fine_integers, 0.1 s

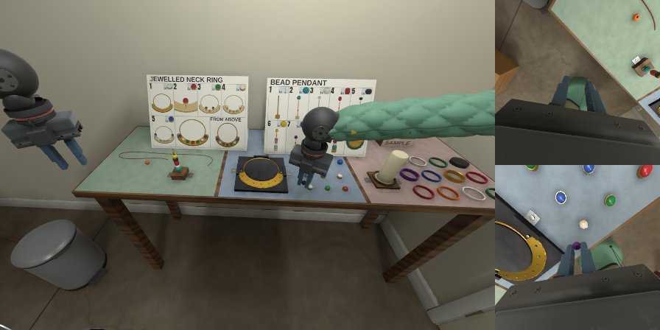R 581 -120 49, 0 0 -100, -42 -91 0, 13. L 452 500 181, 0 0 -100, 55 -83 0, 30. Head 7 41. Camera 142 12 488, 75 9 -66, 12 -99 0
58086,-11999,4853,30667,-6780,59,1325,45211,49996,18064,-30055,-9105,-37,3022,1197,7094

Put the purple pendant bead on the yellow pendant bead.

58446,-7783,7394,30953,-5218,26,805,45269,50084,17989,-30064,-9088,-43,3022,1200,7094
